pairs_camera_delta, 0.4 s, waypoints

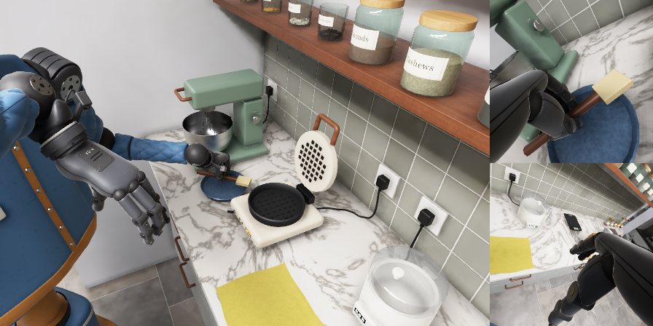R -190 82 564, 0 80 59, 94 20 -27, 96, tips 17 -13 122, 29 106 124, 6 107 125, -18 107 121. L -79 49 1289, 9 73 68, -40 65 -65, 11, tips 17 -31 124, 25 -59 124, 6 -58 125, -13 -57 121. Camera 1760, 0 -80 -59

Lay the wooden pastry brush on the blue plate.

R: position x=-1 y=+0 z=+0 rotation rx=+0.0 ry=+0.1 rz=-0.1 | L: position x=+1 y=+10 z=+7 rotation rx=+0.0 ry=+0.0 rz=+0.1 grip=-11 thumb thumb_x=+2 thumb_y=-21 thumb_z=-7 index index_x=-1 index_y=+11 index_z=-4 middle middle_x=+0 middle_y=+7 middle_z=-3 ring ring_x=+0 ring_y=+2 ring_z=-1
